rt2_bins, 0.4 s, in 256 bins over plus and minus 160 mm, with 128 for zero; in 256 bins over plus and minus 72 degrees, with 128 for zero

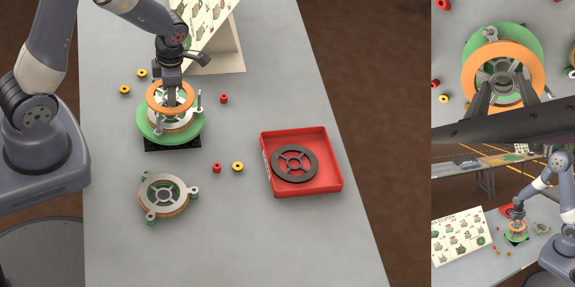R 420 30 935, 0 0 -100, -30 -95 0, 42. Base. Camera -95 -1137 2277, 31 56 -77, 90 -44 5

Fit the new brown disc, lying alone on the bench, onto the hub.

0 128 128 123 128 128 128 179 128 128 128
